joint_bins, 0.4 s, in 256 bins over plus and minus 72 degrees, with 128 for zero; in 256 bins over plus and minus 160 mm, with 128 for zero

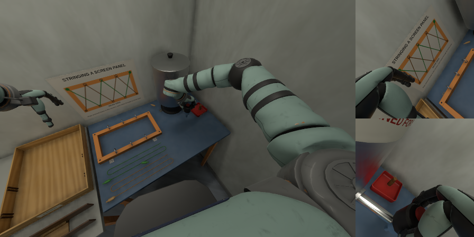R joints 88 38 -104 76 -138 109 -72, 532 -232 156, -2 -1 -100, 8 -100 1, 36, tips 12 12 104, 20 61 105, 6 60 105. L joints 57 83 -40 121 95 -90 81, 468 292 356, 0 0 -100, -100 0 0, 81, tips 13 10 103, 18 -89 104, 3 -90 105. Torso joints 324. Head -17 49. Camera 93 -22 667, 59 -20 -79, -30 -95 2

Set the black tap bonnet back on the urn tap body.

128 129 129 131 127 127 131 130 126 116 130 129 135 129 128 135 130 128 128 128 128 128 128 128 255 128 128 128 128 128 128 128 128 128 128 128 128
